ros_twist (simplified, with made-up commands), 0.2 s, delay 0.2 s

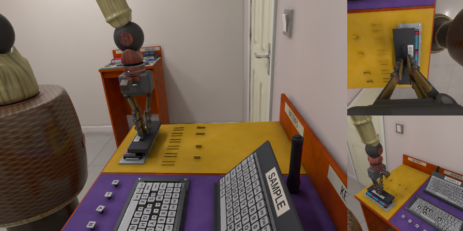R 406 -103 61, 1 0 -100, -91 41 -1, 11. Camera 346 -828 394, 20 90 -39, 96 -25 -11

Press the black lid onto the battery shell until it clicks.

twist: {linear: {x: -0.043, y: 0.018, z: -0.010}, angular: {x: 0.00, y: 0.00, z: 0.00}}
gripper: {position: 0.000}
